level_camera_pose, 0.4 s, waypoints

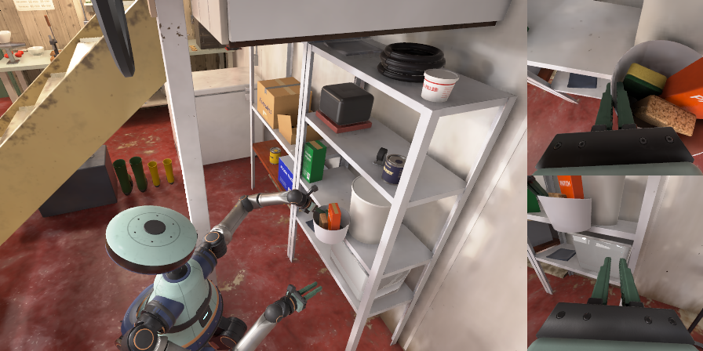R 230 1151 810, 79 13 60, 61 -1 -80, 15. L 299 1088 1200, 65 68 33, 54 -12 -83, 6. Camera 1938, 1 59 81, 100 -1 0
R557788452579513560561499420015 L575772550565568533554488417006

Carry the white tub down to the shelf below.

R540781437580532551554499416015 L579771585555568548573489432000
